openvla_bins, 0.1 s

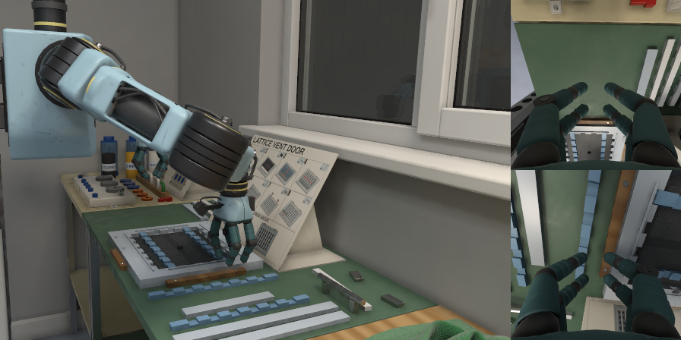R -51 182 1030, -3 98 18, -60 -16 78, 21, tips 19 -19 131, 19 19 131, -19 19 131, -19 -19 131. L -324 11 1497, -3 98 17, 89 -5 46, 22, tips 19 19 131, 19 -19 131, -19 -19 131, -19 19 131. Base. Camera 421, 3 -98 -18

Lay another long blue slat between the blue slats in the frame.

132 128 126 127 136 128 49 128 128 128 128 128 128 128 128 128 128 128 128 128 128 128 128 128 128 51 128 128 128 128 128 128 128 128 128 128 128 128 128 128 128
